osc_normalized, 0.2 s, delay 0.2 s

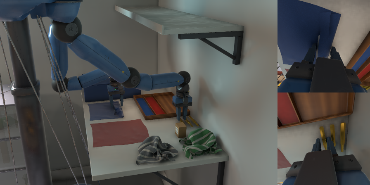R 647 -82 30, -1 0 -100, 100 -8 0, 24. L 356 215 28, 0 1 -100, 100 -8 0, 51. Base. Camera 9 -1374 709, 28 90 -35, 95 -30 -1

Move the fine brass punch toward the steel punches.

[-0.001, -0.001, -0.027, 0.003, -0.012, 0.000, 0.64, -0.006, 0.017, 0.055, 0.000, 0.000, 0.000, 0.00, 0.000, 0.000, 0.000]
